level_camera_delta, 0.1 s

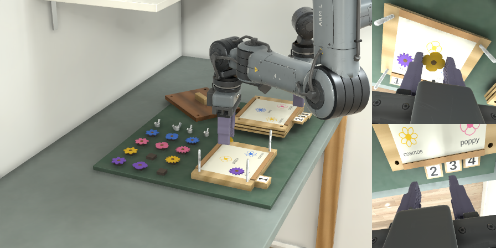R 306 626 1548, 0 100 0, 41 0 91, 46. L 93 646 1360, 0 100 0, 29 0 96, 35. Base. Camera 737, 0 41 91, 100 1 0

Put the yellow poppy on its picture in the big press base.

R500500500500500500500 L500519500501499499498 B500500500
